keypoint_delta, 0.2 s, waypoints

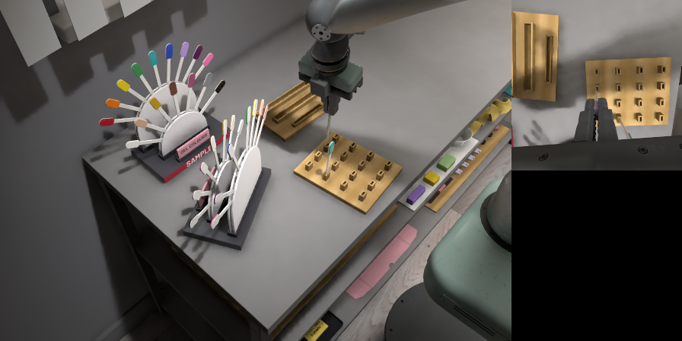R 123 651 721, 10 99 14, 80 0 -60, 3. Camera 793, -3 76 65, 100 4 0

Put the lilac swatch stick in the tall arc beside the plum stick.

R496459482489502489487502503
